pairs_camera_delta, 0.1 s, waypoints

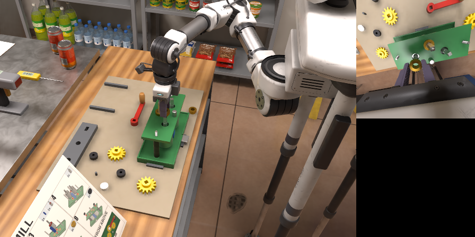R -43 -29 1117, -3 73 68, 22 -66 72, 30. Base. Camera 938, 3 -73 -68

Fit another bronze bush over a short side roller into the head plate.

position x=+0 y=+3 z=+3 rotation rx=-0.3 ry=-0.3 rz=+0.3 grip=-30 | base forward=+0 left=+0 turn_left=+0.0
